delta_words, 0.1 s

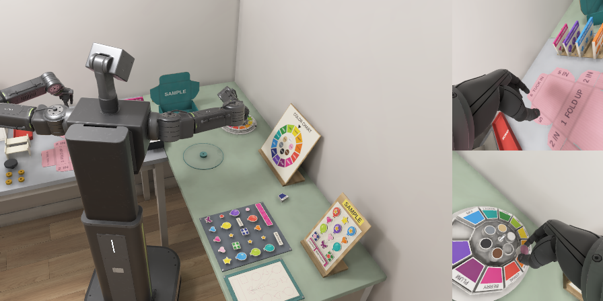R 135 1211 1729, -1 100 0, 94 1 35, 9, tips 13 25 104, 13 54 105, 5 38 52, -8 36 47, -18 35 43. L -690 1067 1593, 0 100 0, -4 0 -100, 23, tips 12 -14 105, 12 -64 106, 5 -36 62, -9 -34 55, -18 -33 50. Base. Camera 1265, 3 64 77, 100 -5 0

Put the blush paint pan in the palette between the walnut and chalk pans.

R left 2 down 24 away 22 cw 4 tipright 1 close 9t501511497i502489497m500500500r500499501l500500500 L right 0 tipaway 0 open 1t500500500i500500500m500500500l500500500 B500500500
